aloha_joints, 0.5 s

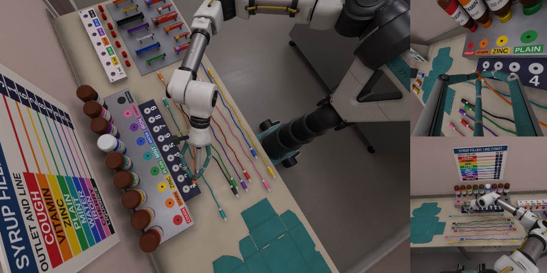R joints 62 53 -71 101 -95 44 -24, 597 -47 99, 39 60 -70, -28 -64 -71, 8, tips 0 -7 197, 12 6 199, -10 6 199. Torso joints 392. Base. Camera 624 -16 784, -18 -20 -96, -88 48 7
[1.084, 0.929, -1.232, 1.762, -1.665, 0.775, -0.413, 0.05, 0.000, -0.007, 0.197, 0.012, 0.006, 0.199, -0.010, 0.006, 0.199, 0.392, 0.000, 0.000, 0.000]

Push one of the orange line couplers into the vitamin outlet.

[1.352, 0.730, -1.404, 2.138, -2.222, 1.292, -0.379, 0.00, 0.000, -0.003, 0.196, -0.009, 0.001, 0.191, 0.011, 0.001, 0.191, 0.392, 0.000, 0.000, 0.000]
